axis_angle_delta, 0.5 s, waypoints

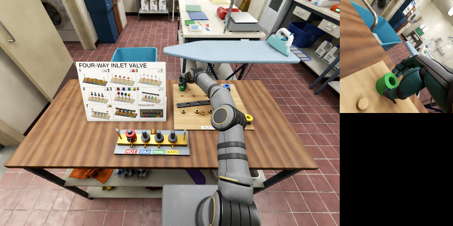R 744 83 908, 17 5 -98, 95 27 18, 40, tips 13 13 105, 20 65 106, 6 65 106. Base. Camera 18 159 1481, 65 1 -76, 1 -100 0

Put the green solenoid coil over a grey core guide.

position: 0.1 0.1 -0.5; rotation: 0.07 0.66 0.75 0.6; gripper: 2.1; thumb: 0.1 2.1 -0.5; index: -0.1 -1.2 -0.3; middle: 0.0 -1.1 -0.4
base: 0.0 0.0 0.0
